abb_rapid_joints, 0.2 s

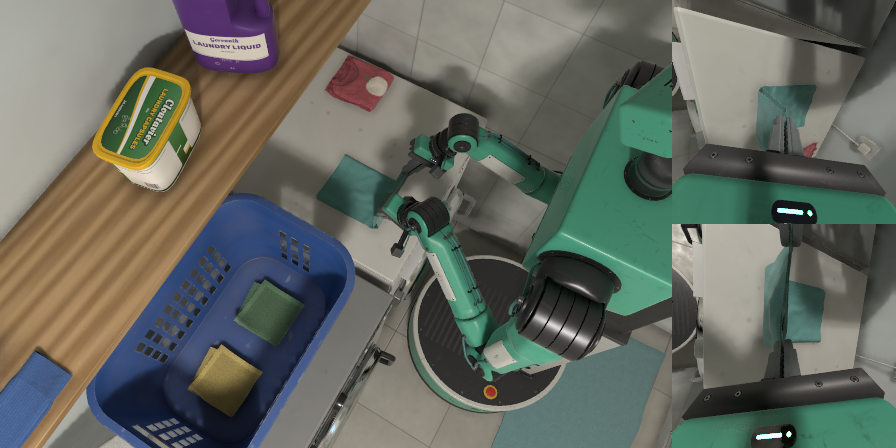R joints -4 -4 -18 126 3 -93 90, 466 -71 134, 45 29 -85, 83 22 51, 3. L joints -2 2 -29 127 -8 -91 -66, 464 72 139, 55 -13 -83, 83 -1 55, 3. Torso joints 809. Base. Camera 293 577 1403, 19 -31 -93, -87 -49 -2
T_ROB_R: MoveAbsJ [-3.7,-4.5,-18.4,126.4,3.0,-93.2,90.0], vmax, fine, tool0;
T_ROB_R: g_MoveTo 2.6;
T_ROB_L: MoveAbsJ [-2.0,2.4,-29.1,127.5,-7.7,-91.2,-66.1], vmax, fine, tool0;
T_ROB_L: g_MoveTo 2.6;
Set_torso [809.1];
Set_base [0.0,0.0,0.0];

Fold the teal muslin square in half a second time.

T_ROB_R: MoveAbsJ [2.2,-5.6,-16.8,123.3,4.6,-99.3,89.4], vmax, fine, tool0;
T_ROB_R: g_MoveTo 0.0;
T_ROB_L: MoveAbsJ [3.3,0.3,-26.7,124.8,-4.4,-97.3,-67.4], vmax, fine, tool0;
T_ROB_L: g_MoveTo 0.0;
Set_base [0.0,-0.1,0.0];
